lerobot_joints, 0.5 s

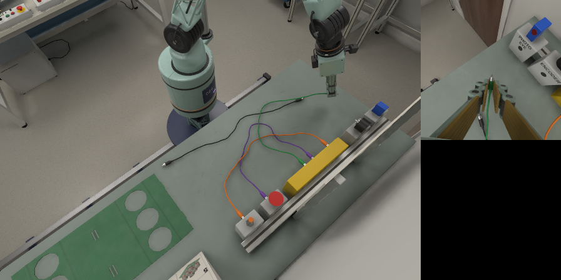R joints -4 22 125 28 17 -49, 705 89 98, 29 16 -94, 44 -90 -1, 12. Torso joints 32. Base. Camera 703 -707 953, -31 35 -88, 84 54 -8
{"j1.pos": -3.5, "j2.pos": 21.7, "j3.pos": 125.2, "j4.pos": 28.1, "j5.pos": 17.1, "j6.pos": -48.5, "grip.pos": 7, "t1.pos": 31.7, "forward.pos": 0.0, "left.pos": 0.0, "turn_left.pos": 0.0}

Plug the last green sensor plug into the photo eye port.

{"j1.pos": -7.2, "j2.pos": 24.0, "j3.pos": 120.9, "j4.pos": 3.0, "j5.pos": 14.9, "j6.pos": -4.5, "grip.pos": 0, "t1.pos": 31.7, "forward.pos": 0.0, "left.pos": -0.2, "turn_left.pos": 0.0}
